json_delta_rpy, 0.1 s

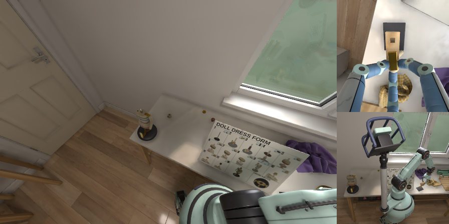R -30 -502 126, 1 4 -100, 77 -64 -2, 15, tips 0 -14 147, 15 9 146, -12 7 146. Base. Camera 45 202 790, 61 -6 -79, -10 -99 0

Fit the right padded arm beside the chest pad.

{"arm": {"grip": 0.00}}
